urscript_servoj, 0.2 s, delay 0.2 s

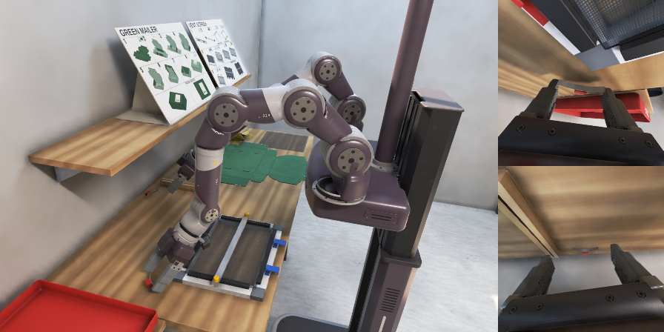R joints -20 37 78 16 -49 19 58, 621 -40 78, 62 -3 -79, -6 99 -9, 93. L joints 13 47 38 91 35 -38 -4, 490 370 32, 46 47 -75, -71 70 0, 71. Torso joints 817. Base. Camera 110 945 681, 21 -87 -44, -97 -26 4
servoj([-0.3540, 0.6444, 1.3673, 0.2828, -0.8568, 0.3306, 1.0107]) # right
rq_move(3) # right
servoj([0.2270, 0.8237, 0.6597, 1.5818, 0.6193, -0.6638, -0.0723]) # left
rq_move(63) # left
set_torso([0.817])
set_base([0.000, 0.000, 0.0000])

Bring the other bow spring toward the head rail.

servoj([-0.3218, 1.1561, 0.7489, 0.2937, -0.8178, 0.3539, 1.0862]) # right
servoj([0.2277, 0.8254, 0.6509, 1.5915, 0.6140, -0.6659, -0.0675]) # left
rq_move(90) # left
set_base([0.000, 0.000, -0.0002])
